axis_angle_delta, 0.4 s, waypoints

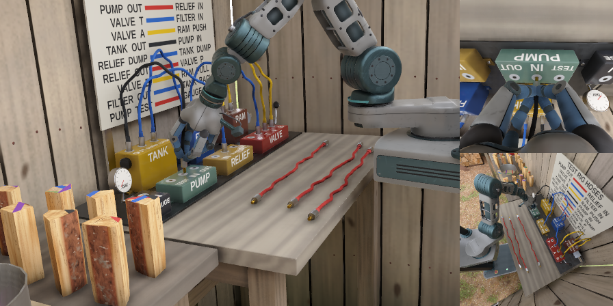R 575 360 108, 51 8 -86, 46 82 35, 6, tips 0 -9 156, 9 0 156, 0 16 157, -17 0 157. Base. Camera -335 1281 445, 62 -74 -26, -78 -63 -7

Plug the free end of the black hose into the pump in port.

position: 0.7 0.1 -0.8; rotation: 0.00 -0.59 -0.81 0.1; gripper: 0.0; thumb: 0.0 1.2 -0.6; index: -1.8 0.0 -1.1; middle: 0.0 -2.1 -1.2; ring: 2.2 0.0 -1.3
base: 0.0 0.0 0.0
